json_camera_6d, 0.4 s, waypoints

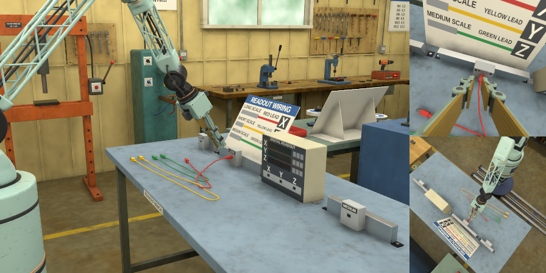R 58 24 1705, 50 75 44, 54 13 -83, 20. Base. Camera 537, -1 -97 -24
{"arm": {"position": [0.058, 0.024, 1.705], "rotation": [0.676, -0.654, 0.340, 0.540, 0.125, -0.833], "gripper": 0.020}, "base": [0.000, 0.000, 0.000]}

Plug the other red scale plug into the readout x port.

{"arm": {"position": [0.014, 0.010, 1.713], "rotation": [0.362, -0.702, 0.613, 0.772, -0.143, -0.620], "gripper": 0.020}, "base": [0.000, 0.000, 0.000]}
